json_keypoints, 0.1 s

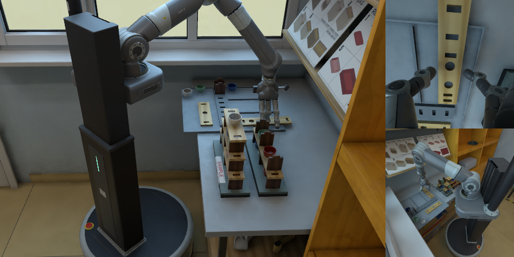R 560 -332 60, 2 -1 -100, -66 -75 -1, 56, tips 0 -40 175, 30 124 157, 0 39 178, -30 121 160. Base. Camera -738 -1117 1015, 59 57 -58, 70 -71 1
{"arm": {"points": [558.1, -331.0, 179.6, 584.9, -303.3, 59.8, 535.0, -360.2, 59.4], "thumb": [0.0, -40.3, 175.5], "index": [30.3, 124.4, 156.7], "middle": [0.0, 38.7, 177.9], "ring": [-30.3, 121.5, 159.9]}, "base": [0.0, 0.0, 0.000]}

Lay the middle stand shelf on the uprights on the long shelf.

{"arm": {"points": [558.2, -331.1, 169.5, 585.2, -304.6, 49.4, 534.6, -361.3, 49.6], "index": [30.3, 124.2, 156.9], "middle": [0.0, 39.0, 178.0], "ring": [-30.3, 125.9, 155.5]}}
